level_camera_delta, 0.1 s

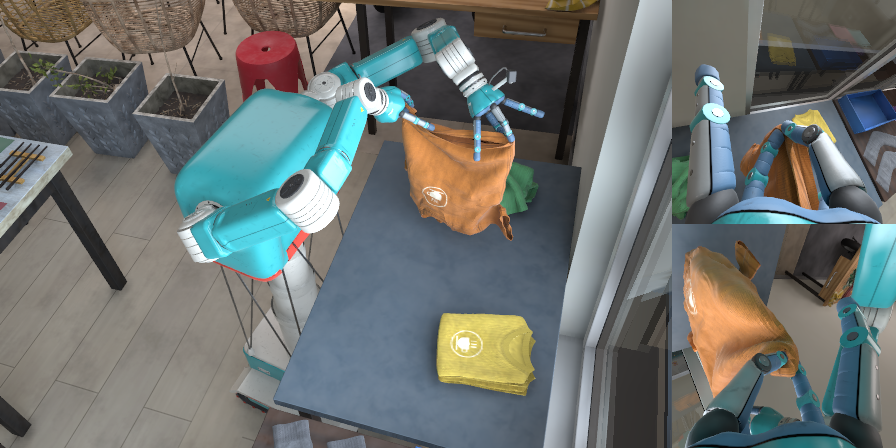R 58 957 1215, 51 65 56, 56 -75 35, 0, tips 0 0 123, 75 0 122, 0 11 128, -83 0 119. L 277 957 1084, 50 59 -63, 4 -74 -67, 0, tips 0 5 124, 85 0 118, 0 -8 123, -85 0 118. Base. Camera 1369, -9 74 67, 99 12 0

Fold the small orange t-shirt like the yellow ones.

R494523478492501507500t500531470i500500500m500449447r499500500 L495522479503500504500t500468471i501500500m500541457r500500499
